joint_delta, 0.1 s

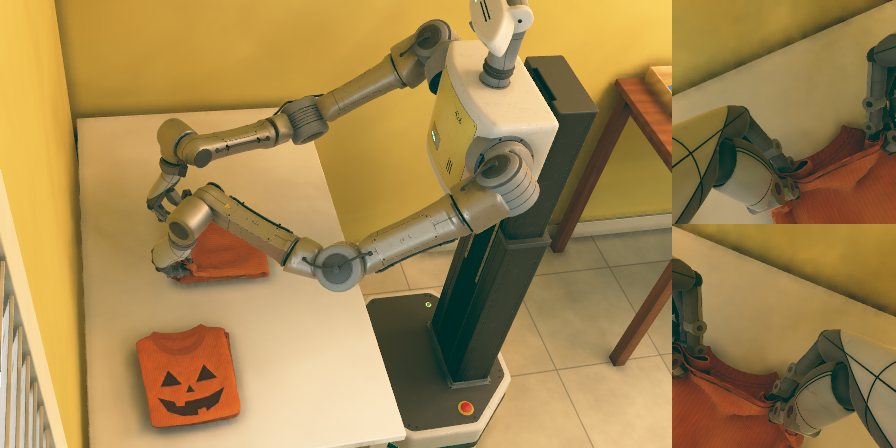R joints 48 13 -22 66 37 -89 38, 725 -109 833, -45 27 -85, 88 0 -47, 0, tips 17 40 135, 26 54 136, 5 53 136, -11 52 131. L joints 53 10 -36 61 42 -82 49, 726 14 832, -45 -27 -85, -89 0 46, 0, tips 17 -39 135, 26 -54 136, 4 -52 135, -11 -51 131. Torso joints 754. Base. Camera 826 1303 2365, -23 -65 -72, -97 21 12

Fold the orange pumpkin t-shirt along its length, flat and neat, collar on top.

R502503490488507517499500t506540479i493477488m501486492r500500500 L503496498480502512492500t505460480i493523488m502510494r500500501 B500500500
